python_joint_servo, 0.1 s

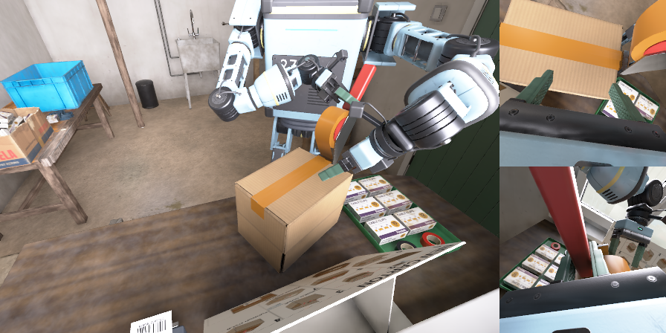R joints 64 6 -81 127 -4 -74 22, 342 169 332, 65 72 -25, 69 -43 58, 23. L joints 99 26 -95 56 130 -86 -96, 541 140 252, -33 -52 -79, -85 53 0, 93. Torso joints 503. Base. Camera 1028 84 586, -76 -26 -59, -31 95 -2
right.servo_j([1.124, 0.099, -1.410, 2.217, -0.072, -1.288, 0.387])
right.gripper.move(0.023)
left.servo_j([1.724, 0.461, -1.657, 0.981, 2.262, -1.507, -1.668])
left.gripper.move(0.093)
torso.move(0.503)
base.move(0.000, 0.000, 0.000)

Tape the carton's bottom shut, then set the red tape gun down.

right.servo_j([1.166, 0.090, -1.359, 2.299, 0.000, -1.385, 0.366])
right.gripper.move(0.000)
left.servo_j([1.741, 0.458, -1.654, 0.955, 2.270, -1.540, -1.671])
